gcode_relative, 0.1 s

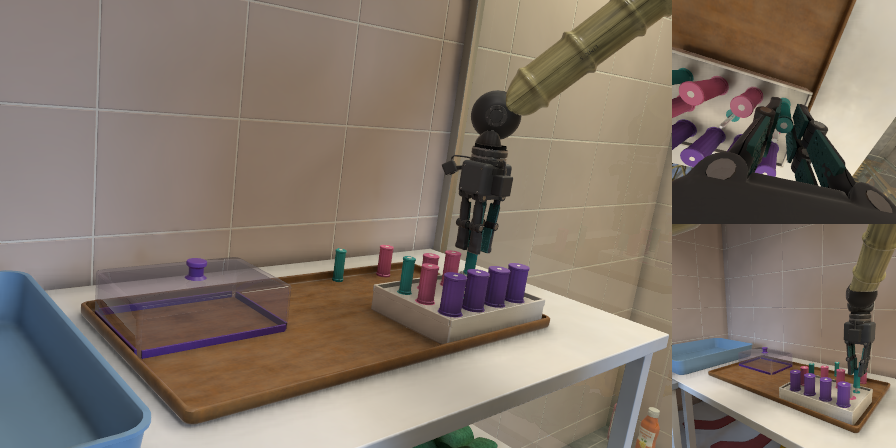R 671 -398 124, 1 0 -100, -12 -99 0, 18. Camera 96 612 372, 66 -72 -21, -72 -69 11

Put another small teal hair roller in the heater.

G91 G1 X-0.2 Y0.1 Z-4.3 A0.0 B0.0 C0.0 S0.1
